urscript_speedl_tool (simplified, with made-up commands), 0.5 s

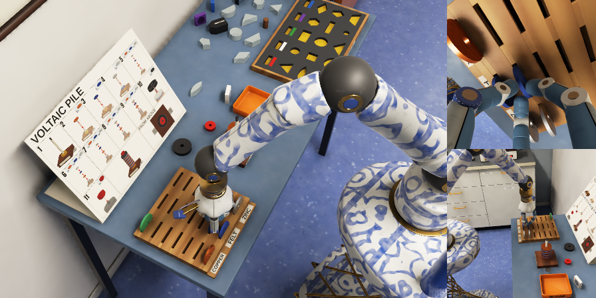R -27 1122 576, 0 100 0, -3 0 100, 11, tips 0 -13 147, 12 7 146, -12 6 146. Base. Camera 1171, 0 82 57, 100 0 0

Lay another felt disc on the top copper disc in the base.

speedl(in_tool([-0.001, 0.000, 0.005, 0.00, 0.00, 0.00]), a=5)
rq_move(244)
set_thumb([0.000, -0.004, 0.000])
set_index([0.005, 0.002, 0.000])
set_middle([0.007, -0.004, 0.001])
set_base([0.000, 0.000, 0.000])
